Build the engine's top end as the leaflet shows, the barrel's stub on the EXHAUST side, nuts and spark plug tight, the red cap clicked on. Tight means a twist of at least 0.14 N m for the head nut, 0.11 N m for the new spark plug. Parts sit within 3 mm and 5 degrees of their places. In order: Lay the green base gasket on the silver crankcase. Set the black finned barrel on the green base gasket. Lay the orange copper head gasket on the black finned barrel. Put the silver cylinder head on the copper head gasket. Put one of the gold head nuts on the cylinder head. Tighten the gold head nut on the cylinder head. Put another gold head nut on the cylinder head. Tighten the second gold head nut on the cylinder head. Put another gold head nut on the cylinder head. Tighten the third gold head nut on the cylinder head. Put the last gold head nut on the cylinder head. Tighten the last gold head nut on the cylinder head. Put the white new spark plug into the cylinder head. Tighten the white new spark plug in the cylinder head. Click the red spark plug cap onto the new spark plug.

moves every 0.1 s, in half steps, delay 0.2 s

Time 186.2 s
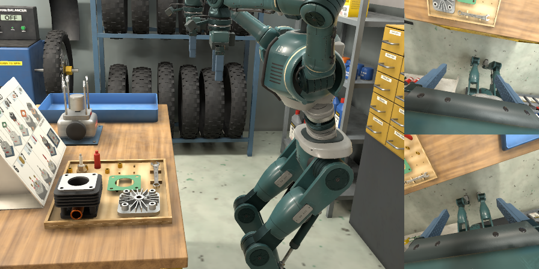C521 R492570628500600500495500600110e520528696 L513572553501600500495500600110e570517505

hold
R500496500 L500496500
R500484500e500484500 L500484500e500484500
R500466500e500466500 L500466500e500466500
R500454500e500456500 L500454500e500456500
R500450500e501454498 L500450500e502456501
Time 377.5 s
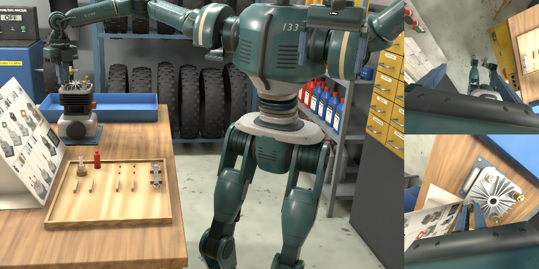C521 R377599623500600501570499571012e447530644 L571548478500600500413500550110e643493499

R500498503503612500500
R500498503503614500500
R500498503503614500500
R502498504503612500500e501494498
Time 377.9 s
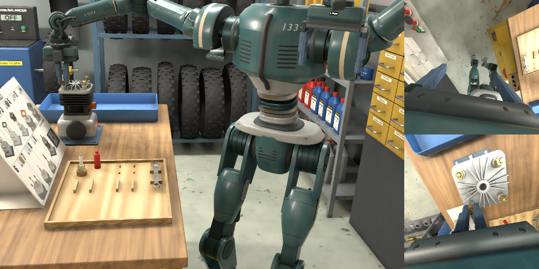C521 R377599623500600501600500495012e447527643 L571548478500600501413500550110e643493499

R502498504503612500500
R502498504501612498500
R503498502503612500500
R503498502503614500500
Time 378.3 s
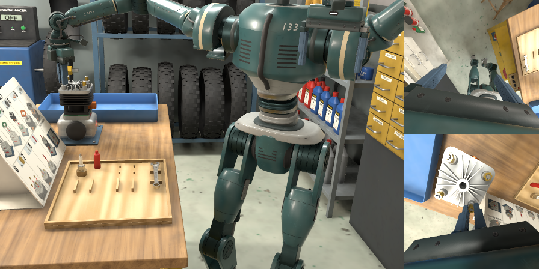C521 R376599623500600501570501429012e446526642 L571548478500600500413500550110e643493499

R503498502501614498500
R503500502501612498500
R503500502501612498500
R503500502501612498500
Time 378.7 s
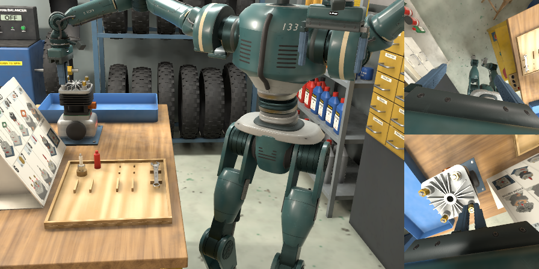C521 R376599623500600501493501400012e446523641 L571548478500600500413500550110e643493499

R503500502503612500500
R502500504501614498500
R502500504501614498500
R502500504503612500500
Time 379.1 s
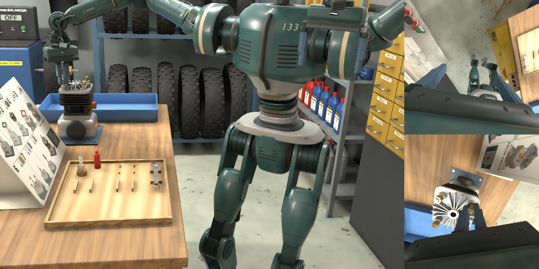C521 R376599623499600501415500447012e446520638 L571548478500600500413500550110e643493499

R502500504503612500500e499486484
R502500504501614498500
R502500504501602498510
R502500504501542498500
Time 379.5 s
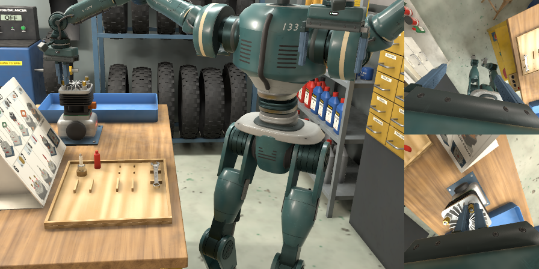C521 R376599623499600501404499529012e445516634 L571548478500600501413500550110e643493499

R502500501501474498500
R502502501501424498500
R500502500500396500500
R500500500498386499500
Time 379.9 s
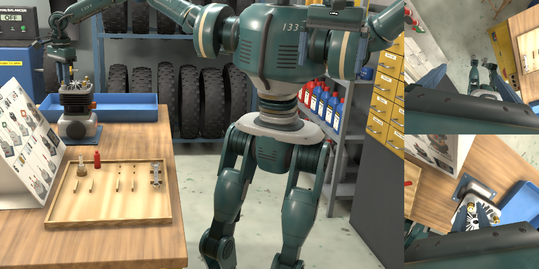C521 R377599623500600501418499558022e445515633 L571548478500600500413500550110e643493499

R501500498498384499500
R501500498500382500500
R500500500500382500500
R500500500498384499500
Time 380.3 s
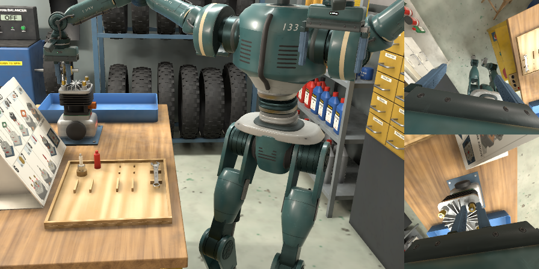C521 R377599623500600501402501480022e446519637 L571548478500600500413500550110e643493499

R500500500498384499500
R500500500500384500500
R498500499499382502500
R498500499497382500500
